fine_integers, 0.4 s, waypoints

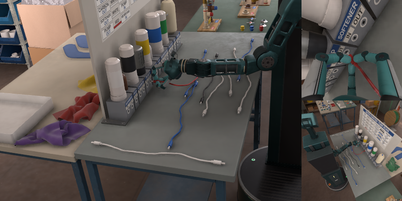R 218 -602 42, -1 -79 -61, 0 61 -79, 10, tips 0 -11 135, 12 7 136, -13 8 135. Base. Camera 1656 18 850, -79 -36 -50, -35 93 -12
21837,-60209,4172,-140,-28116,13862,1006,0,-1061,13471,1199,693,13576,-1345,777,13537,0,0,0

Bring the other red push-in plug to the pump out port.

21831,-60717,4221,-150,-28100,13906,0,0,-961,13471,-600,193,12174,457,175,12036,1,0,-2
